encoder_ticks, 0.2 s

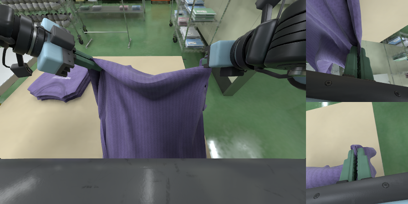R joints 122 49 -70 138 -119 95 79, 478 -170 1095, 74 9 -66, 9 -100 -3, 5. L joints 149 64 -102 128 -78 54 170, 463 169 1092, 41 -52 -75, 91 32 27, 3. Torso joints 396. Base. Head 0 55. Camera 191 0 1288, 57 0 -82, 0 -100 0
3432,2609,1254,3621,695,3127,2948,5,3744,2776,891,3504,1156,2665,3983,3,396,0,0,2048,2048,2674

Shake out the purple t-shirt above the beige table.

3396,2609,1233,3580,649,3089,2917,0,3708,2749,876,3465,1117,2643,3971,0,396,0,0,2048,2048,2674
